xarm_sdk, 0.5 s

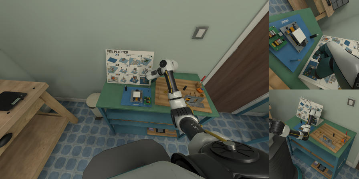R 575 -282 115, 35 -5 -94, 17 99 1, 19, tips 15 23 125, 15 71 125, 6 44 75, -10 40 66, -21 39 60. Base. Head -15 48. Camera 83 -24 655, 62 -17 -76, -26 -97 1
arm.set_servo_cartesian([574.7, -282.3, 114.6, 179.2, 20.5, 169.8])
arm.set_gripper_position(166)
arm.move_thumb(15.2, 23.3, 124.6)
arm.move_index(15.2, 70.6, 125.5)
arm.move_middle(6.3, 43.5, 74.5)
arm.move_ring(-9.7, 40.2, 65.9)
arm.move_little(-21.3, 38.8, 59.7)
base.move(0.0, 0.0, 0.0)
head.move(-14.9, 48.0)

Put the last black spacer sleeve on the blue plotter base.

arm.set_servo_cartesian([543.8, -409.0, 114.6, 179.1, 20.8, 154.7])
arm.set_gripper_position(164)
arm.move_thumb(15.2, 23.4, 124.6)
arm.move_index(14.7, 71.1, 125.3)
arm.move_middle(6.0, 43.5, 75.1)
arm.move_ring(-9.7, 40.3, 65.9)
arm.move_little(-21.2, 38.7, 59.8)
base.move(0.1, 0.1, 0.0)
